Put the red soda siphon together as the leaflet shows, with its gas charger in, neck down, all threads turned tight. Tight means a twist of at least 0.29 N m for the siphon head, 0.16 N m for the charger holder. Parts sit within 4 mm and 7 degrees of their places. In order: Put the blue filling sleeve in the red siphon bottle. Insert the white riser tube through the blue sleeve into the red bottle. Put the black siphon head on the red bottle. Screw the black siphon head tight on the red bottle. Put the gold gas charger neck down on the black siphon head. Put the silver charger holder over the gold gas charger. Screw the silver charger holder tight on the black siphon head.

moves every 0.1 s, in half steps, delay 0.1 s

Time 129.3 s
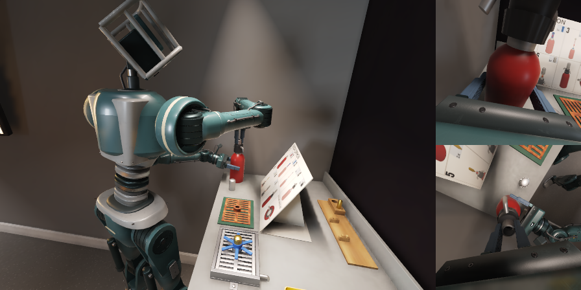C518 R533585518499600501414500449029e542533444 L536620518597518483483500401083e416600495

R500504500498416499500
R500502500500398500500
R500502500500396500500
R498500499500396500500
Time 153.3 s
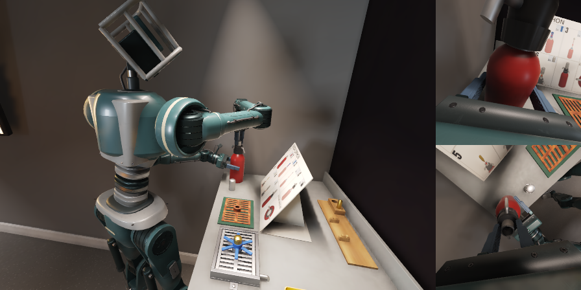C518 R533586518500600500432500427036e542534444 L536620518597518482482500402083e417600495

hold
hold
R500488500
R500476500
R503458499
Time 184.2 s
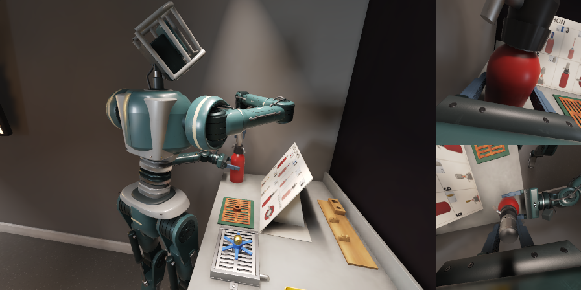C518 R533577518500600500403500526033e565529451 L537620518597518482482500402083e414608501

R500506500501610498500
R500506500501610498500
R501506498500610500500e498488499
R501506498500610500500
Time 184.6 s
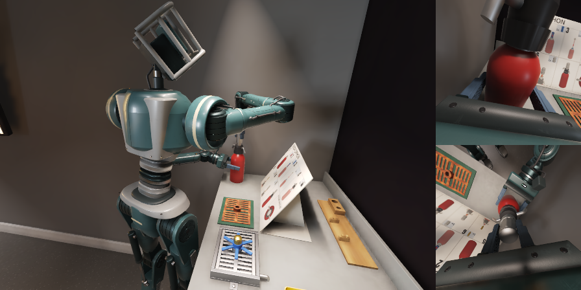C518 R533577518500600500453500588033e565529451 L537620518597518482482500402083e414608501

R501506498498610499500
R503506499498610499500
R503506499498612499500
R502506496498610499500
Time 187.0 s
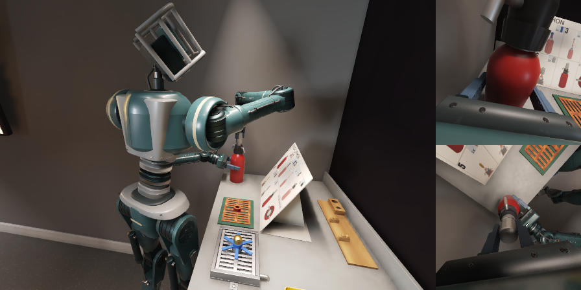C518 R533578518500600500425500434033e563518450 L537620518597518482481499402083e413609501

hold
R498496499500502500511
R500498500500494500500
R500498500500454500500
R501502498498414499500
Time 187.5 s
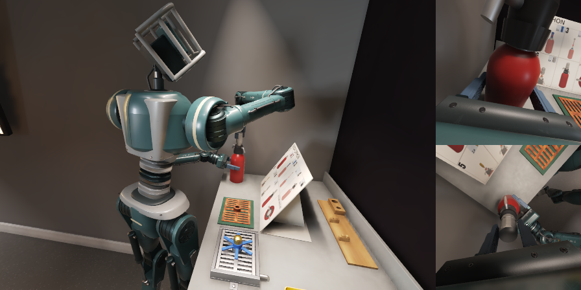C518 R533577518500600500426500433044e563518450 L537620518597518482482500402083e413608501

R501504498498396499500
R500502500499392502500
R498500499499392502500
R498500499500392500500
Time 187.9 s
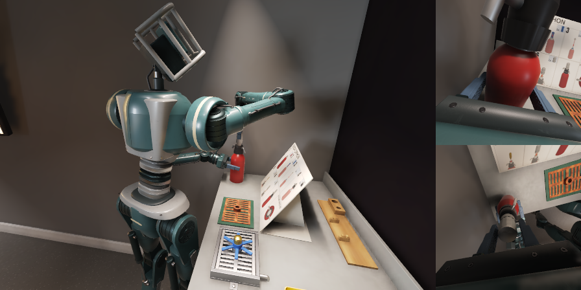C518 R533577518500600500479500402044e564520450 L537620518597518482482499402083e413608501

R500502500498392499500e503506499
R500500500500392500500
R500500500500392500500
R500502500500392500500
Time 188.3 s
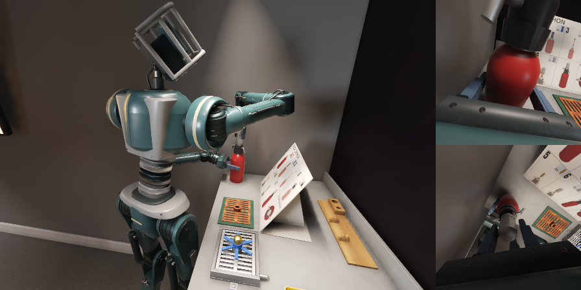C518 R533577518500600500565500424044e564522450 L537620518597518482482500402083e413608501

R500500500500392500500
R500500500500392500500
R498500499500392500500
R500500500498392499500e499504502
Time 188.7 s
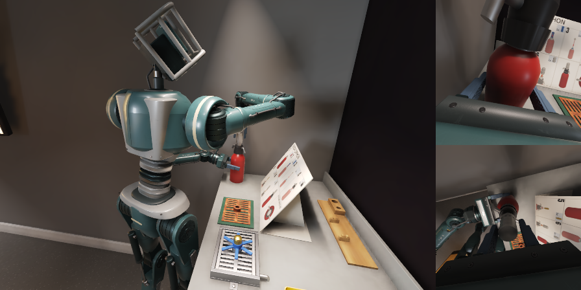C518 R533577518500600500599500485044e565525450 L537620518597518482482499402083e413608501

R500500500498392499500
R500498500500392500500
R500500500499392502500
R500500500499392502500
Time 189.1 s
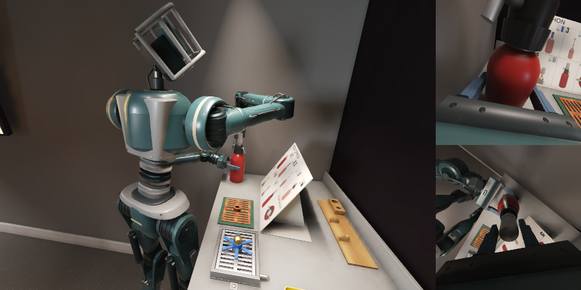C518 R533577518500600500572500569044e565526450 L537620518597518482482499402083e413608501

R498500499500392500500e500500500
R498500499500392500500
R500500500500390500500
R500500500498390499500
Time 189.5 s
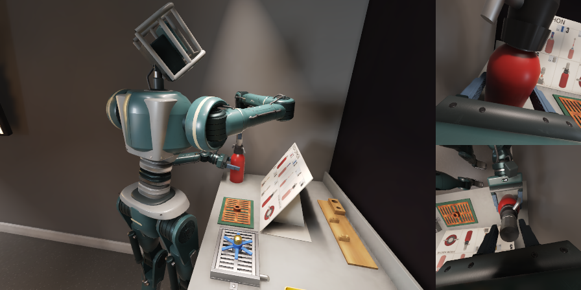C518 R533577518500600500499500600044e565527450 L537620518597518482482500402083e413608501

R500500500498392499500
R500500500500392500500
R500500500499392502500
R500500500500392500500
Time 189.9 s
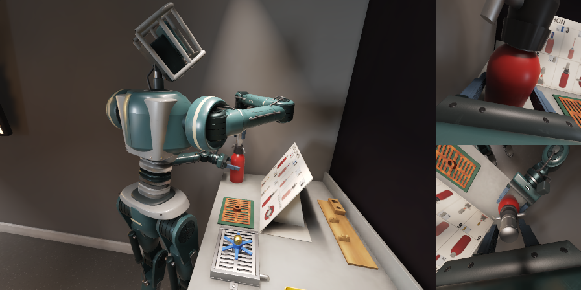C518 R533577518500600500426500567044e565529451 L537620518597518482482499402083e413608501

R498500499500392500500
R498500499498400499500e501500498
R500500500498438499500
R500500500500478500500
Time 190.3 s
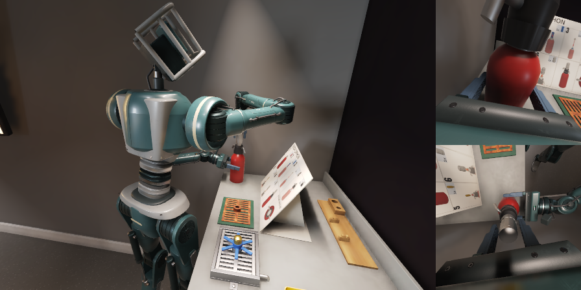C518 R533577518500600500400500494044e565530451 L537620518597518482482500402083e413608501

hold
R500500500500500500483
hold
hold
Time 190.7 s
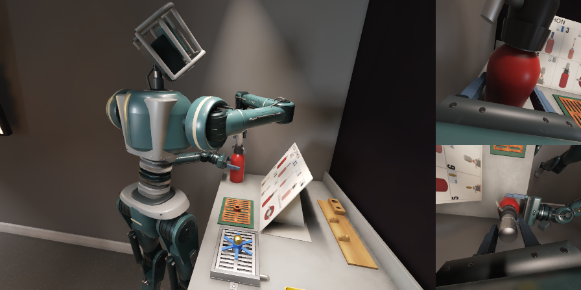C518 R533577518500600500401500484040e565530451 L537620518597518482482500402083e413608501

hold
R500500500500508500500
R500500500500546500492
R500500500500586500500
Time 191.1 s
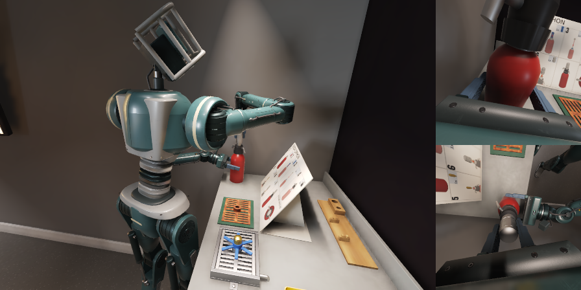C518 R533577518500600500401500486034e565530451 L537620518597518482482500402083e413608501

R500500500500604500500
R500500500501608498500e498488499
R500500500501610498500
R500500500501608498500
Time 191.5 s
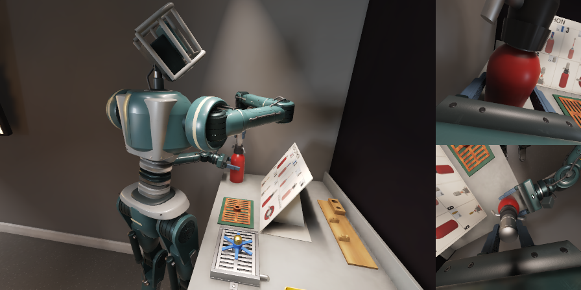C518 R533577518500600500416500555033e565529451 L537620518597518482482500402083e413609502

R501500498501608498500
R501500498501608498500
R501500498501610498500
R503500499500610500500e501490498
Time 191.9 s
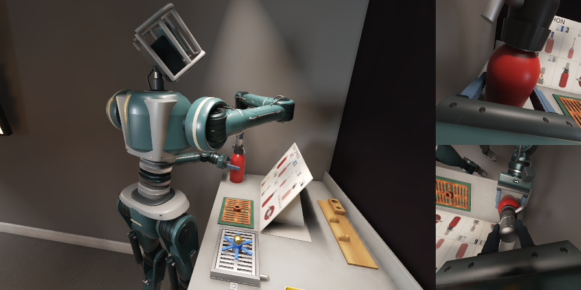C518 R533577518500600500482500598033e565528450 L537620518597518482481500402083e413609502

R501500498500608500500
R500500500498608499500
R500500500498608499500
R501500498498610499500
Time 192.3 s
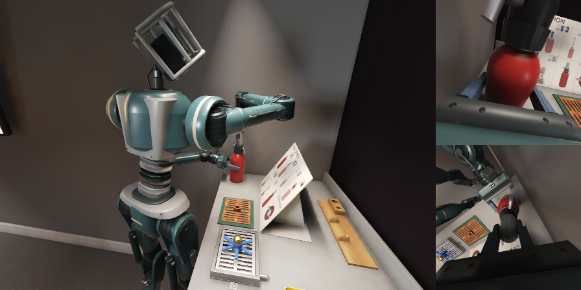C518 R533577518500600500560500580033e565527450 L537620518597518482481500402083e413608501

R501500498500610500500e498488499
R501500498501608498500
R501500498501608498500
R500500500500608500500
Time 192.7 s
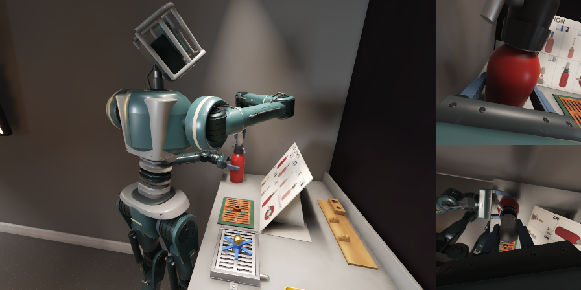C518 R533578518500600500599500511033e565525450 L537620517597518482481500402083e413608501

R500500500500608500500
R500500500499610497500e496484500
R499500497499610497500
R501500498501608498500
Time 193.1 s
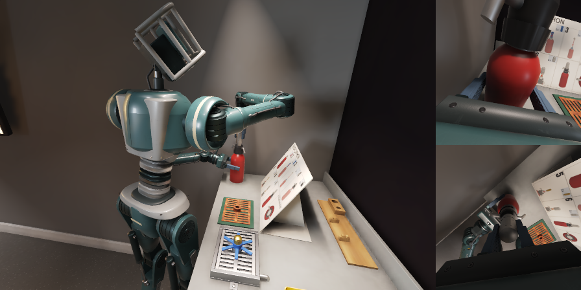C518 R533578518500600500576500435033e564523450 L537620518597518482481500402083e413608501

R501500498500608500500
R501500498498608499500
R498500499498608499500
R498500499498608499500
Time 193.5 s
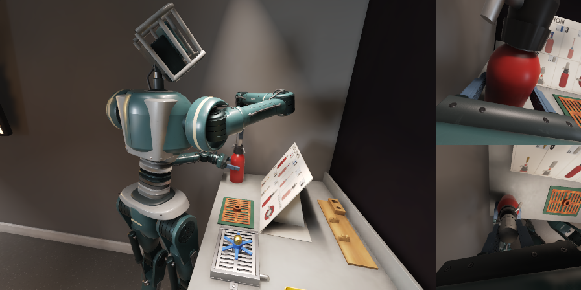C518 R533578518500600500504500400033e564521450 L537620518597518482481500402083e413609501

R501500498500610500500e496482500
R501500498500602500500
R500500500498564499500
hold
